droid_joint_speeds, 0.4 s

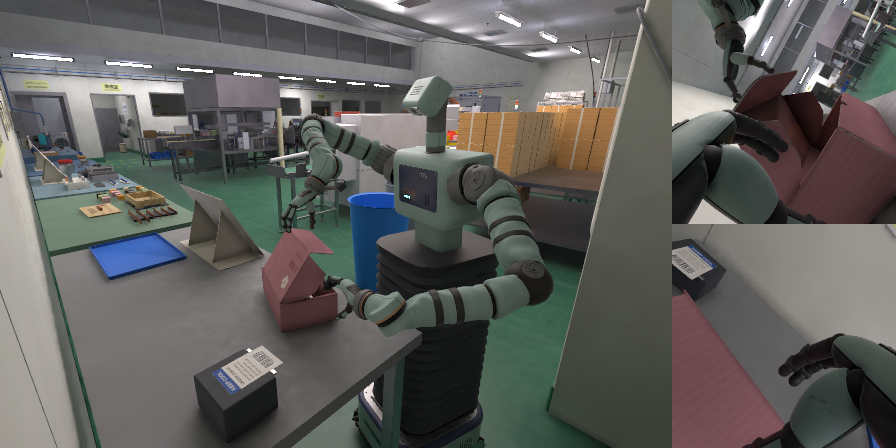R joints 115 49 -101 115 81 -70 115, 490 -31 236, 8 5 -100, 98 16 9, 66, tips 13 0 105, 18 78 106, 4 78 105. L joints 32 57 -38 88 -48 58 57, 488 180 101, 32 -64 -70, 3 74 -67, 66, tips 13 0 104, 17 -79 105, 3 -78 105. Torso joints 290. Base. Camera 807 838 545, -43 -85 -31, -89 45 -1

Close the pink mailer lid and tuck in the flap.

[0.17, -0.36, -0.04, -0.43, 0.71, -0.29, 0.15, 0.19, 0.000, 0.000, 0.000, 0.000, 0.000, 0.000, 0.000, 0.000, 0.000, 0.00, 0.00, 0.00, 0.01, 0.00, -0.01, 0.01, 0.17, 0.000, 0.000, 0.000, 0.000, 0.000, 0.000, 0.000, 0.000, 0.000, 0.000, 0.000, 0.000, 0.000]
